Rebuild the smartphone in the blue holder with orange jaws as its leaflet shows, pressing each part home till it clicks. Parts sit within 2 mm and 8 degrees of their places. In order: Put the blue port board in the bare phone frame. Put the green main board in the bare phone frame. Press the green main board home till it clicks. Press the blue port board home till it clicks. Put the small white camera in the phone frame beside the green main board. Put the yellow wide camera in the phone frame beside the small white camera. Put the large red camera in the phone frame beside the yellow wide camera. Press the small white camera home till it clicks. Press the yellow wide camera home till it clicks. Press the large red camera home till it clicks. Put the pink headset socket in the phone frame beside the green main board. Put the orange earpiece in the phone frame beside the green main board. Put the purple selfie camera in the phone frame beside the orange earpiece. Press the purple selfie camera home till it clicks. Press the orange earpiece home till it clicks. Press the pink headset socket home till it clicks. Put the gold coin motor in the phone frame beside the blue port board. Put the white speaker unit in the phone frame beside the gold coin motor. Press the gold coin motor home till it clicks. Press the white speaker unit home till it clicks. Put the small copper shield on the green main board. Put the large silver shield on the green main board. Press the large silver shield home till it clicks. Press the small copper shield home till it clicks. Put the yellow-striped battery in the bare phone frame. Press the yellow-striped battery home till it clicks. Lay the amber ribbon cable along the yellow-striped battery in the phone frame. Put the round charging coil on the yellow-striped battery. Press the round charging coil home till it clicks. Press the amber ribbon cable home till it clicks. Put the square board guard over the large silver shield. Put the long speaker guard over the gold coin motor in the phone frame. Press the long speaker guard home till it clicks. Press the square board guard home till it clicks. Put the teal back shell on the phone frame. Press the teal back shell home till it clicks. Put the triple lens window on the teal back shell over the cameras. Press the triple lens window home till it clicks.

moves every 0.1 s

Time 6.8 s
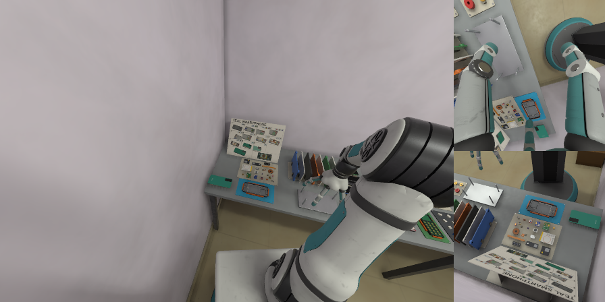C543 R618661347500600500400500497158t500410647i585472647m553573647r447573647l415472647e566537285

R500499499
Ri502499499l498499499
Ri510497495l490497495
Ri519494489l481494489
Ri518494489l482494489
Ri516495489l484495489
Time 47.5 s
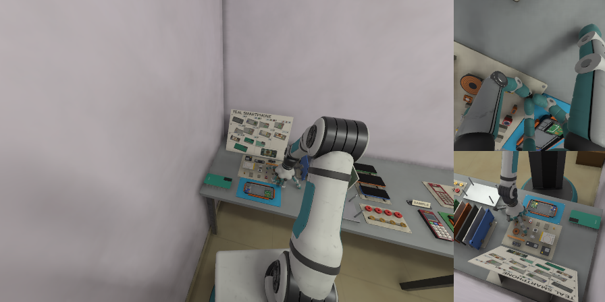C543 R582692385498600502433500426011t500486631i607465634m508511632r492511632l393465634e563555317

R500502499r500501501
Rr499501501
Rl498499498
Rt500502500m499499500r501498500l498499499
Rt500505500m497497500r503496500
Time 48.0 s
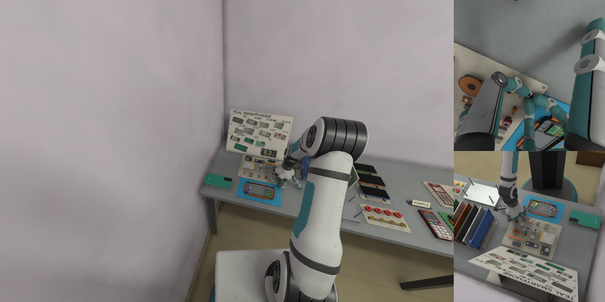C543 R582693385498600502433500426011t500487632i613464629m508511632r492511633l386463628e563555317

hold
Rt500505500m497496500r503496500
Rt500499500m497496500r500500499
Rt500501498m499499499r501498498
Rt500503497i498500502m499499498r502497497l502501502
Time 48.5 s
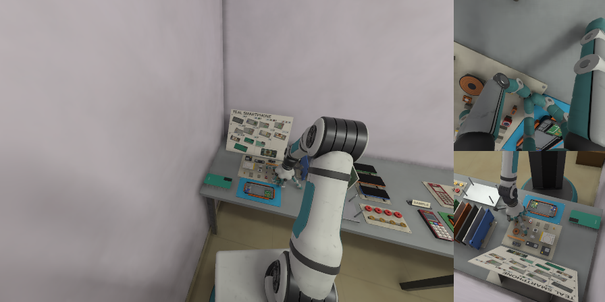C543 R582693385498600502433500426007t500488633i613464629m506508633r493509633l387463629e563555317

Ri497501503l504501504
Ri496501504l505501504
R500497499t500503499l504501503
R500495499
R501492500i498501502l499500499
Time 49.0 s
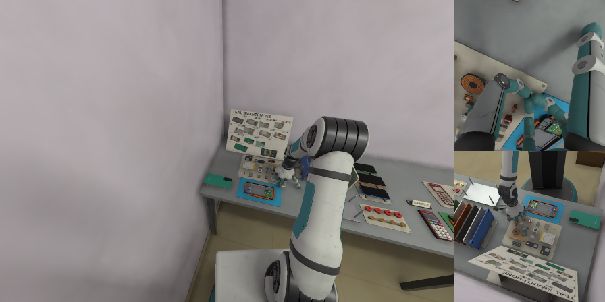C543 R582692385498600502433500426007t500489633i609465633m507509633r493509633l396466637e563554317

R501491500
R500493499
R500495499
hold
hold
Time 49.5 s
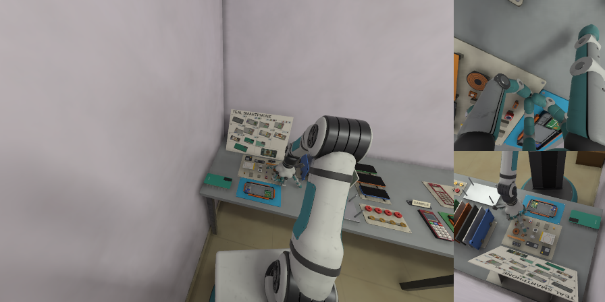C543 R582689385498600502433500426007t500489633i607465634m507509633r493509633l396466637e562553315

hold
R500497499
R499495499500501500500
R495493497500507500500
R489494493500514500500
R479495489500526500500
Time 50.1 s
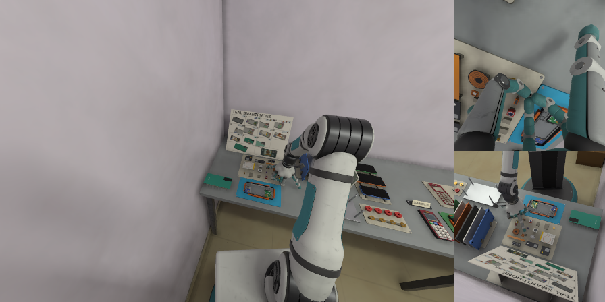C543 R579687384498600502425500433007t500489633i607465634m507509633r493509633l396466637e561551313

R470498485500537500500
R466499483500542500500
R467499483500543501500
R470499485501540501500
R474501487500535500500
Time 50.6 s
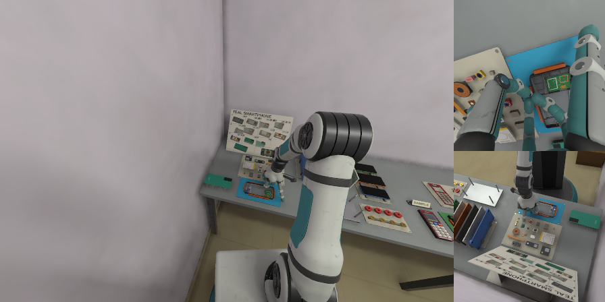C543 R563687376500600504400500500007t500489633i607465634m507509633r493509633l396466637e553546308

R482503491500523500500
R491505495500511501500
R498506498500504501500
R501507499
R501506499
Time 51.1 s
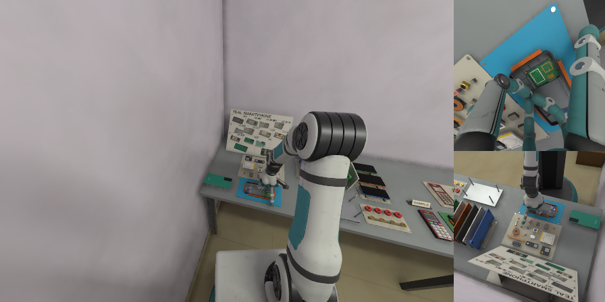C543 R558690374501600504402500522007t500489633i607465634m507509633r493509633l396466637e551546309

R501505499
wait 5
R501500499
hold
hold
Rt500502498r501499499l498499498
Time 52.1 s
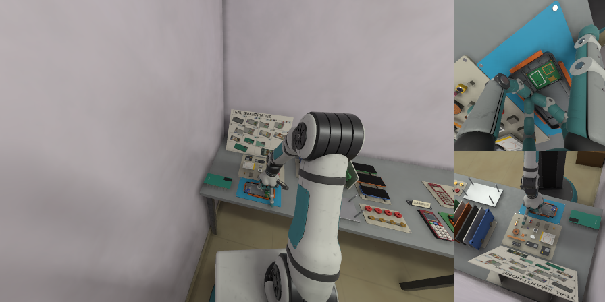C543 R558691374500600504402500522006t500489633i607465634m507509633r493509633l396466637e551547310

Rt500501500m499500500r501500500l499500500
Rt500499500m500501500r500501500
Rm501501500r499501500
Rt500498500l499500500
Rt500498500m501502500r499502500
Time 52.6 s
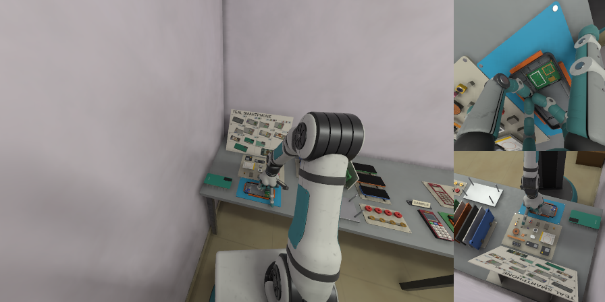C543 R558691374500600504402500522008t500488633i607465634m508510633r493510632l395466636e551547310

Rt500497500m501502500r498503501l501500501
Rl501500500
Rr498503501
R501496500r498503501
R504494503500498500500t500498500m501502500r497504501l501500501
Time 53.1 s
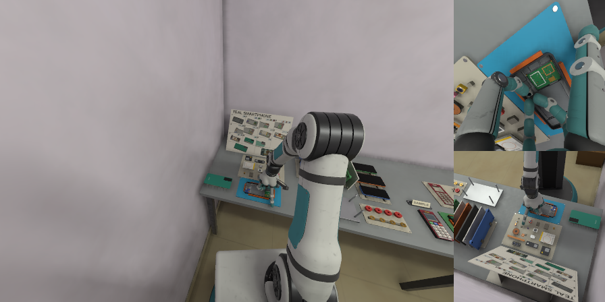C543 R558691374500600504402500522014t500485634i607465634m509512633r491512633l397466637e551547310

R514493511499494500500t500497500i503499498l497499498
R527494522499489500500t500498499i504499496m501502500r500501500l494498495
R541496534499483500500i504498496l492498494
R547499538498480500500l493498494
R540500532498483500500
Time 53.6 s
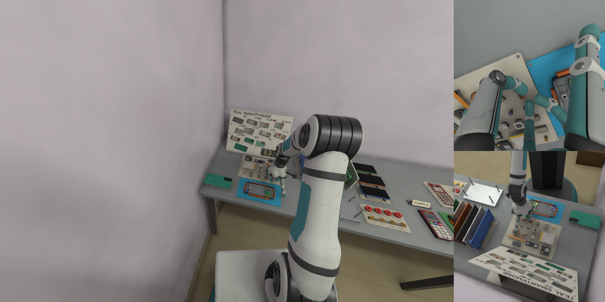C543 R571689385500600502400500502019t500483633i608465633m510514633r489515633l391465632e558553317

R528499522499489500500i504499496r500499500
R514498511500494499500
R505499504
R501499500
R500499499501500500500
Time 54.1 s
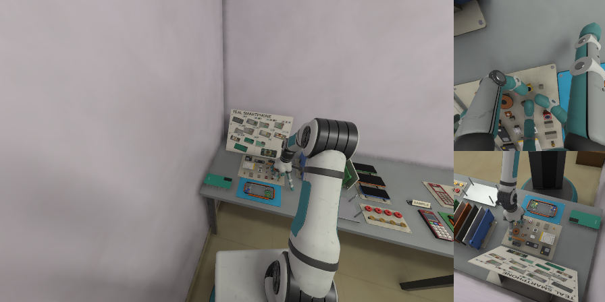C543 R581689393500600500401500487018t500483633i609465633m510514633r490514633l388464630e562558320

R500499499
hold
R500501499
R500505499500499500500
R500508499500498500500
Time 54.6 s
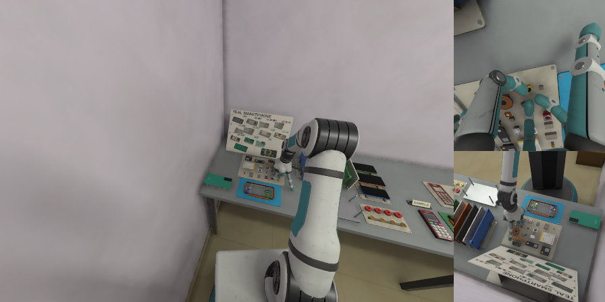C543 R581690393500600500401500487018t500483633i609465633m510514633r490514633l388464630e562558321

R500507500
R500505499
R500503499
R500502499
hold
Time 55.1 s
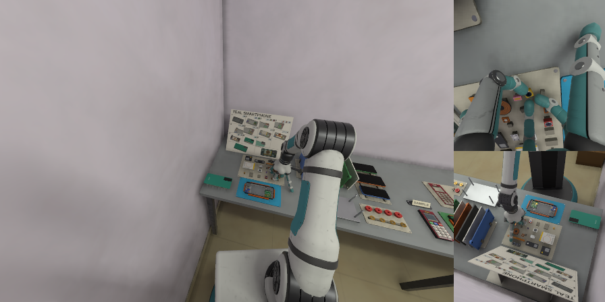C543 R581693393500600500401500485018t500483633i609465633m510514633r490514633l388464630e562559322

hold
Rt500502500m499498500r502498500
Rt500505500m497496500r503496500
Rm497496500r503496500
Rt500505500m497496500r503496500
Rt500501499m499499499r501499499
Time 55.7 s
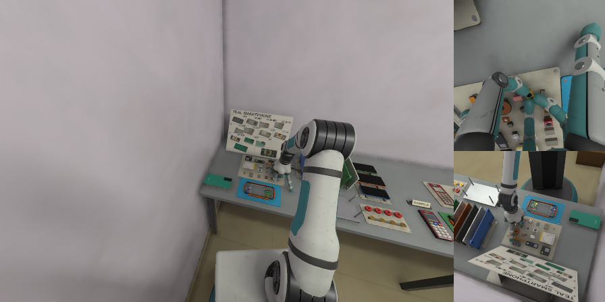C543 R581693393500600500401500485012t500486634i609465633m508512634r492511634l388464630e562559322

Rt500503497i502499498m498497497r502498497l501500501
R500500499i501500499l503501503
R500497499i499500500m499498498l504501504
R500494499i499500501l504501504
R501492499
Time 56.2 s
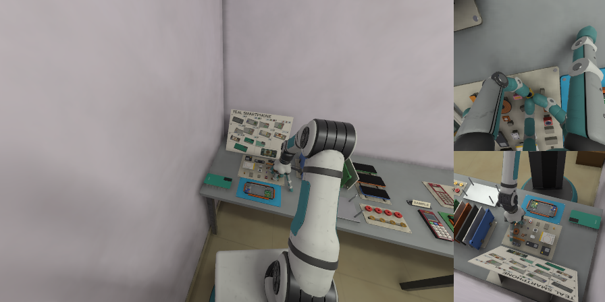C543 R581692393500600500401500485011t500486633i605466636m508511633r492511633l391465633e562559321

R501492499
R500494499
R500496499
Rr501497499l500500499
hold
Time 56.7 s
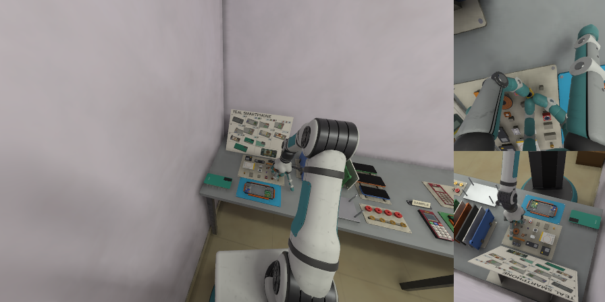C543 R581689393500600500401500485011t500486633i607465634m508511633r492511633l395466636e562558320

hold
R500496499
R497494497500501500500
R487494485500507500500
R474496472500514500500
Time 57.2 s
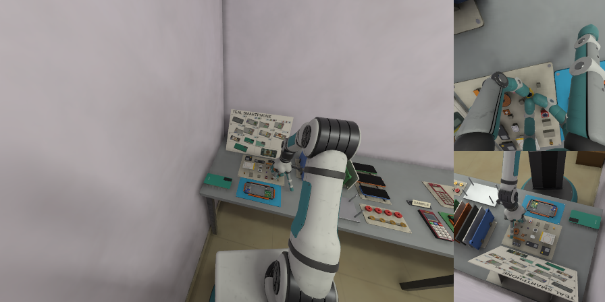C543 R579688391500600500401500490011t500486633i607465634m508511633r492511633l398467638e560555318

R463497461500520500500
R459499456500522500500
R467501464500518500500i499500500m499499499r500497497
R479503476500512500500
R491505489
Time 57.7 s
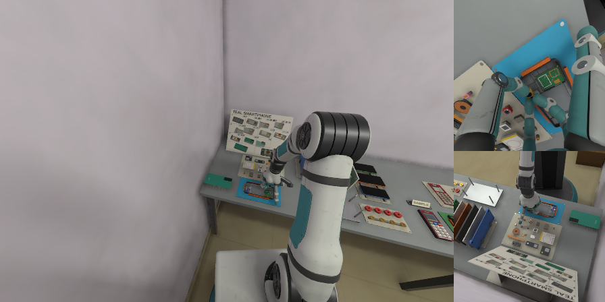C543 R562688373501600501402501522011t500486633i606465635m508511633r492511633l398467638e553546309

R498506496499501501500i496502503
R500506499
R501504499
R501502500
hold
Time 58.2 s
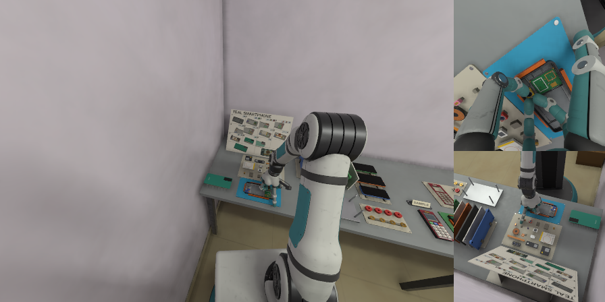C543 R561691372500600500403500523011t500486633i602467638m508511633r492511632l398467638e553547310

hold
R500499499
hold
hold
Rt500501499r501499499l498499498
Rt500501500m500499500r501500500l499500500
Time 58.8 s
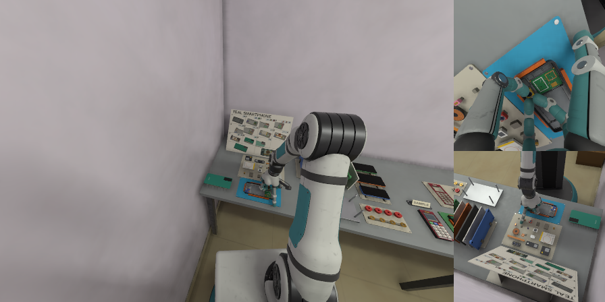C543 R561691372500600500403500523011t500486633i602467638m508511633r492511632l399467639e552548310

Rt500499500m500501500r500501500
Rm501501500r499501500
Rt500498500m501502500
Ri505498496r499501500l495498496
R501498499i508497494l493497494
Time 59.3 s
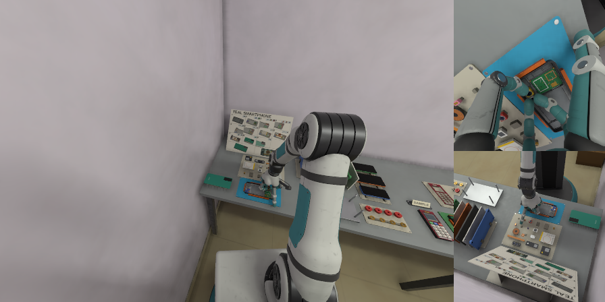C543 R561691372500600500403500523015t500484633i604466637m509513633r491512632l396466637e553548310

R501496499i509497493r500501500l492497493
R501494502i506498495l494498494
R500492508500501500500i503499497l496499496
R500493521t500498499i502499498m501501499r499502500
R501496536500502500500l498500499
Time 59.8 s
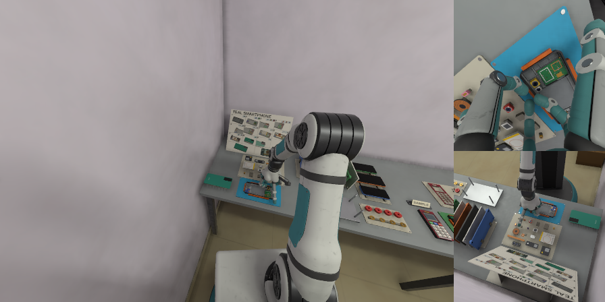C543 R561688379500600500403500524017t500483632i612463630m510513632r491513632l388464630e552548311

R501498542501502500500t500499500m501501500
R501499535501502500500
R501499522
R501499511500501500500
R501499504
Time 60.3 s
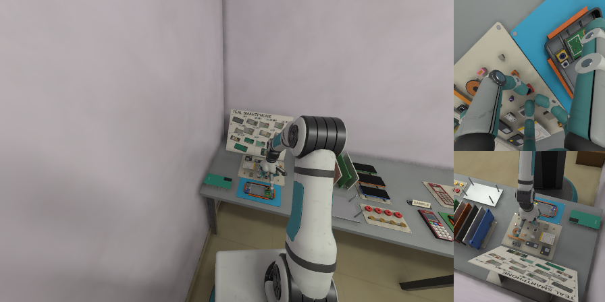C543 R562688392500600500404500526019t500483633i613463629m510514633r490514632l387464629e553555319

hold
hold
R501501499501501500500
R501503499501502500500
R500505499
R500505499
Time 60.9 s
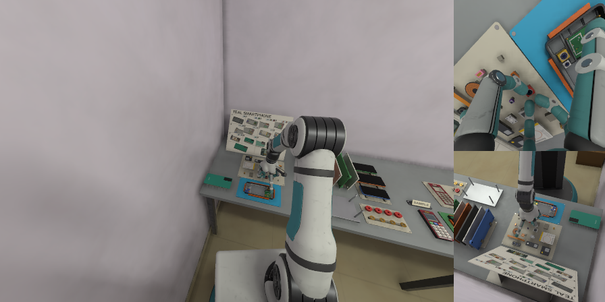C543 R562689393500600501404500528019t500483633i613463629m510514633r490514632l387464629e553555320

R500504499
R501502499
hold
hold
Rt500502500m499499500r501499500
Rt500505500m497496500r503496500
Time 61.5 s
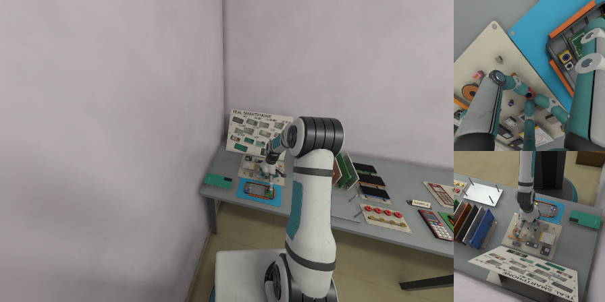C543 R562691392500600501404500528018t500483633i613463629m510514633r490514632l387464629e553556320

Rt500505500
Rt500501500m500499500r500499500
Rt500502497i498501502m499498497r501498497l501500501
Rt500502497i496502503l503501503
Rt500502498i495502504r501498498l504501504
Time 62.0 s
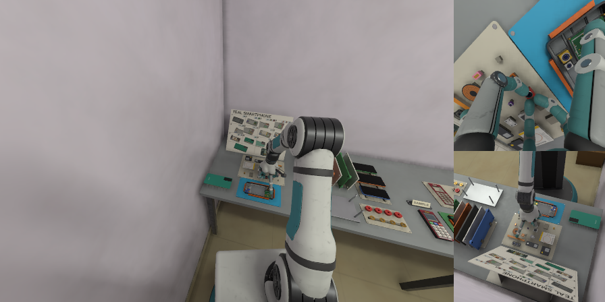C543 R562691392500600501404500528015t500485632i611464631m509513633r491513633l388464630e553556320

R500498500i495502505l504501504
R500496499i495501504
R501494499i494502504l502501502
R501493499i497501502m499498499
Ri498501501
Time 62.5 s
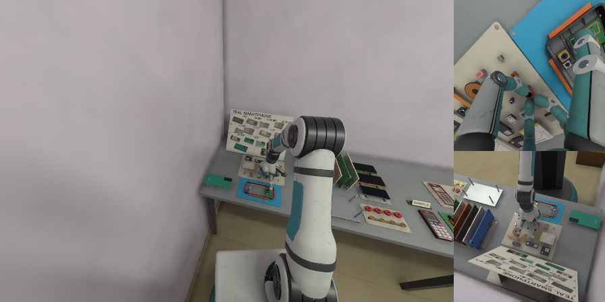C543 R562689393500600501404500528015t500485632i603467637m509513633r491513632l393466635e553555319

R500497499
hold
hold
hold
R502497493
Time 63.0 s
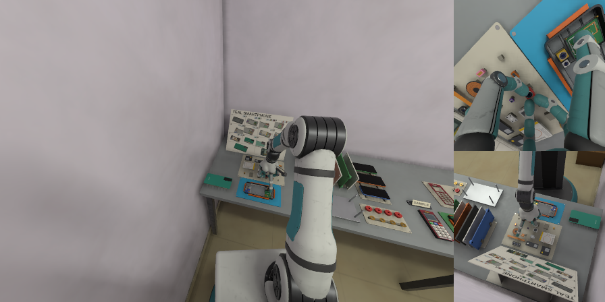C543 R562688392500600501404500528015t500485632i602467638m509513633r491513632l393466635e553555319

R504496483
R507496464500499500500
R509498450
R508500454500499500500
R506502469499499500500
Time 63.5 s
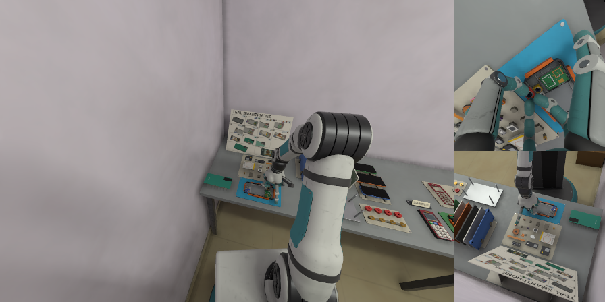C543 R565688373500600501404500527015t500485632i602467638m509513633r491513632l393466635e554547310

R503505486
R501507496
R500506499
R500503499
R501501499
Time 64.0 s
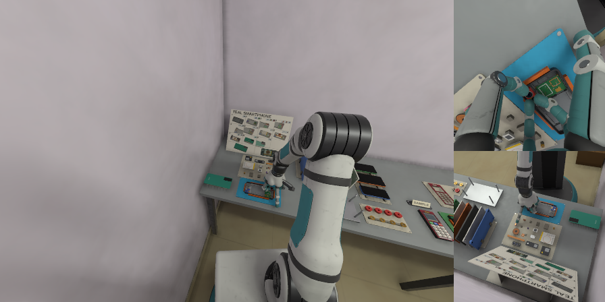C543 R565690371500600500404500526015t500485632i602467638m509513633r491513632l393466635e554547310

hold
hold
R500499499
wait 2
Rt500501499m499499499r501499499
Rt500499500m500499500r500499500
Rm500501500r500501500
Rt500499500m501501500r499501500
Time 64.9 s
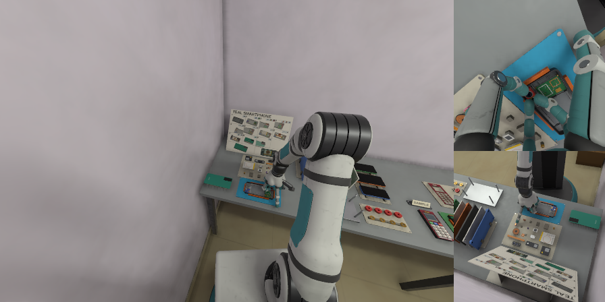C543 R565691371500600500404500526015t500484632i602467638m509513633r491513632l393466635e554547310

R501497499t500498500i503499498m501502500r499502500l498499499
R501493499i507498495r499501500l496499497
R500489499i507497494l495498496
R499485499501500501500i507498495
R497485500t500497500i505498496m502503500r498503500l497499497
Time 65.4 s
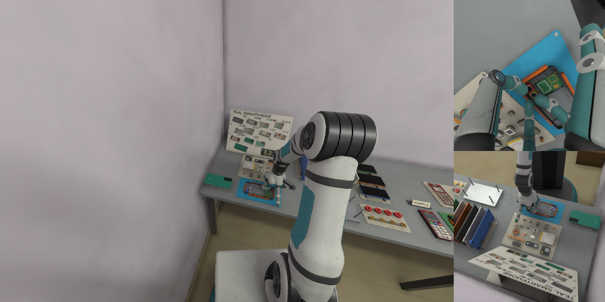C543 R565687371500600500404500526019t500482633i609464632m510515633r490514633l390464631e554545307

R494488501500500502500t500493500m504505500r496506500
R490494502500500503500t500490500i501500499m506508500r494508500l497499497
R487497503501500504500t500489500m507509500r493509500
R485499504502499505500t500489504i502499498m507509504r493509504
R483499504502500505500t500490507i503499497m507509508r493509508
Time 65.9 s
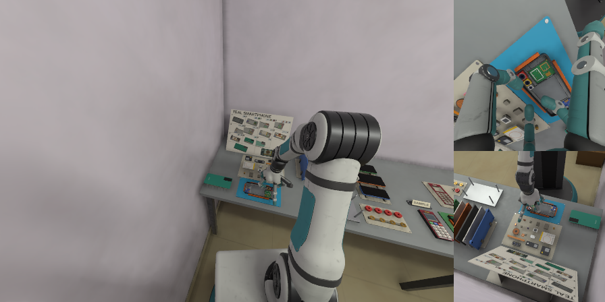C543 R559683373494600502404494526045t500469633i611464631m518524633r482524633l389464631e553544305

R483500504501500505500t500491510m507510511r493509511
R483499504501500505500t500492509i502500498m506508510r494508510
R484499503502500505500t500495506
R485499503502500505500i502499498
R489499502501500504500
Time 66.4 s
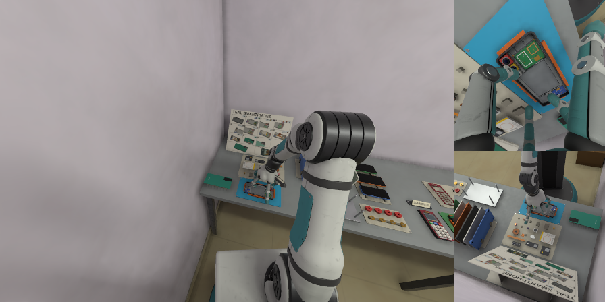C543 R550683375486599504405485526070t500458646i611464631m526535646r474535646l389464631e551544306

R493500502t500499501
R496500501500500502500t500498501i501500499
hold
hold
hold
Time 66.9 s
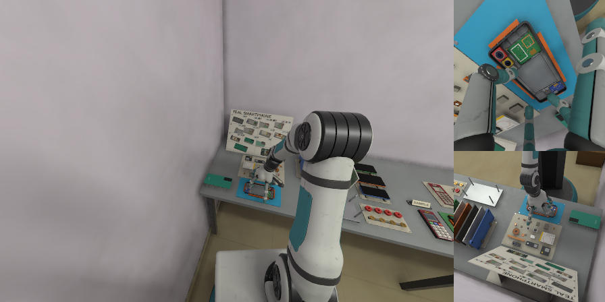C543 R548684376483598504405482526072t500456647i613464629m526535646r474535646l389464631e551545307

hold
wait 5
R500498500501499500500
R500499500
R501502499
R501504499
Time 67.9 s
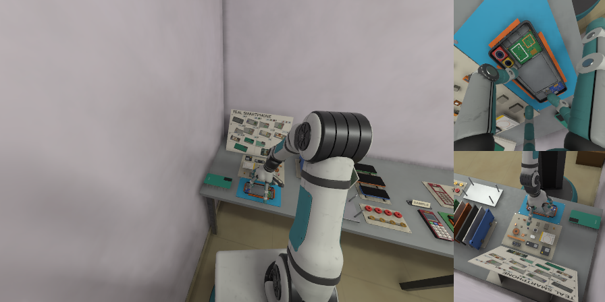C543 R548684376483598505405482525072t500456647i613464629m526535646r474535646l389464631e551545307

R501504499
R500503500
hold
R500501499
R500501498500500500500
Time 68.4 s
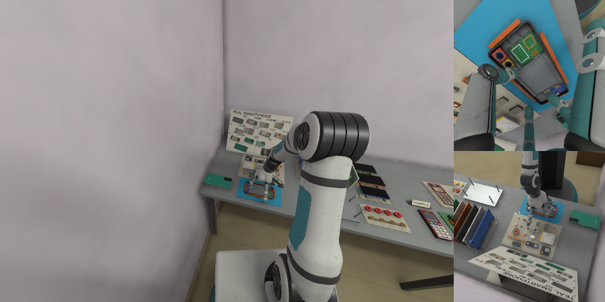C543 R548685376483598505405483525071t500456646i613464629m526535646r474535646l389464631e551546308

hold
R500501497
R500500497
R500497497
R500494498
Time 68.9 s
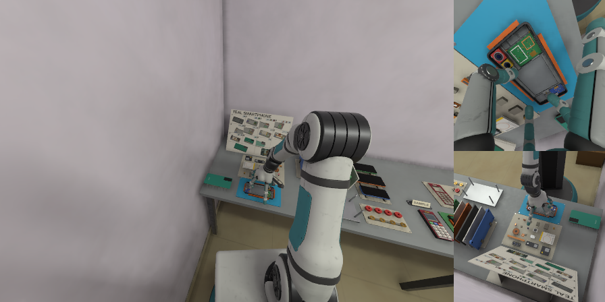C543 R548685376484599505405483525072t500456647i613464629m526535646r474535646l389464631e551545307

R501493499
R501494499
hold
R500498499
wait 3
R501500500
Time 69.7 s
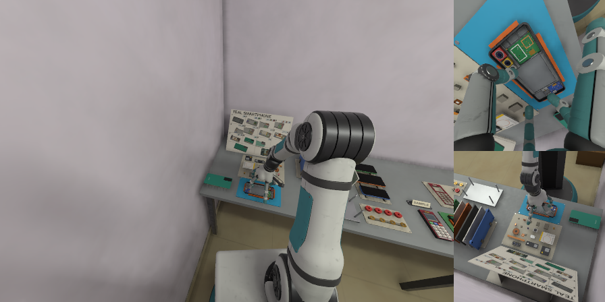C543 R547683375483598505405483525072t500456647i613464629m526535646r474535646l389464631e551544306

R501501500
hold
R501501500
R501503500
R500507499
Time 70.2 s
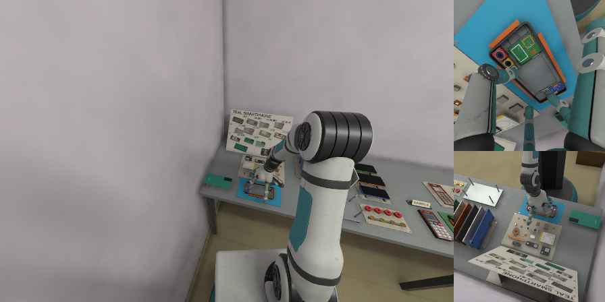C543 R548684376483598505405483525072t500456647i613464629m526535646r474535646l389464631e551545307

R500510499
R500511499
R500514499
R499518499
R498519500t500495503
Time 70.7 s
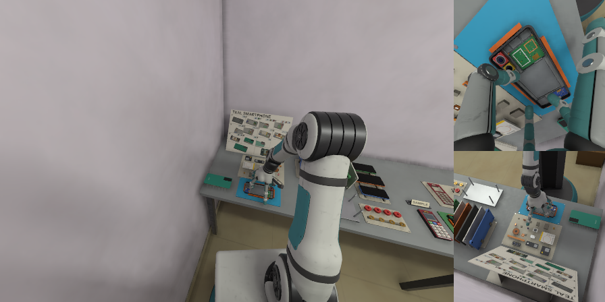C543 R549687377486599505404485525068t500462643i613464629m526535646r474535646l389464631e550546310

Rt500492504
R495509500t500490506
R495501500t500488506
R496494500500499505500t500488506
R499489499t500489504
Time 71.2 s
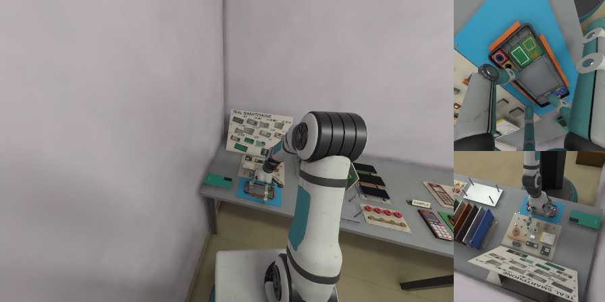C543 R548685376486599504404485525071t500456647i613464629m526535646r474535646l389464631e550546308

R505490498t500492503
R509494496t500501499
R509498496t500506498
R506500497500499501500
R503503499
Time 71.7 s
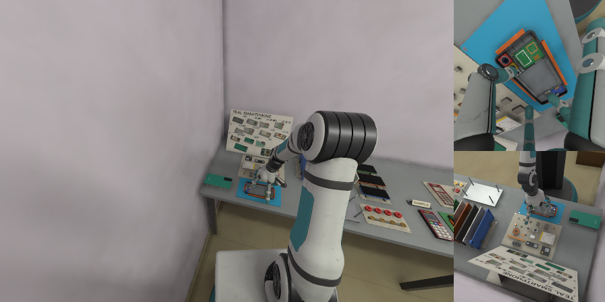C543 R551683375483598504405483524073t500454647i613464629m526535646r474535646l388464630e552544306

R501506499t500502499
R501509499
R501511499
R500515499
R498518500
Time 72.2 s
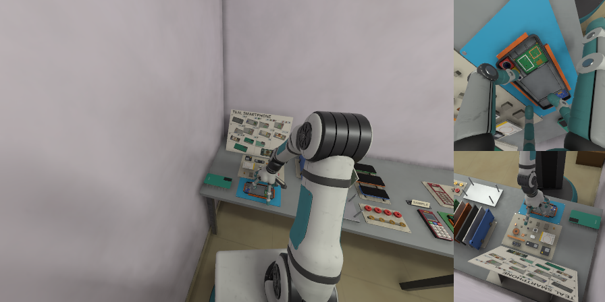C543 R552686375484599504404484524070t500459645i613464629m526535646r474535646l388464630e552546309

R497519500t500495503
R496517500t500493505
R495510500t500491506
R495501500t500489507
R496495500t500489506
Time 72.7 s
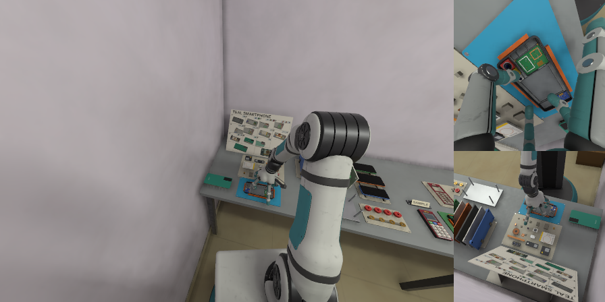C543 R552686375487599504404486525070t500459645i613464629m526535646r474535646l388464630e552546309

R499490499t500490504
R506491497
R511495496t500500499
R511499496t500505498
R507500497
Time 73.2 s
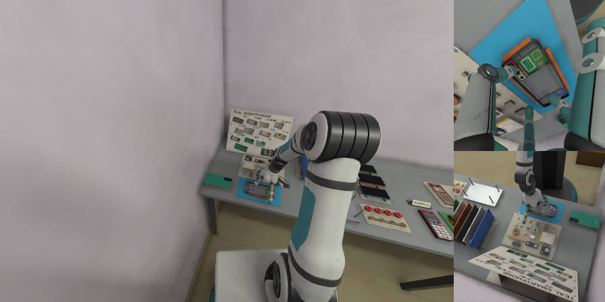C543 R554683374483598504405483524074t500452648i613464629m526535646r474535646l388464630e553544306

R504502498t500503498
R502506499t500502499
R501509499
R500511499
R499514499
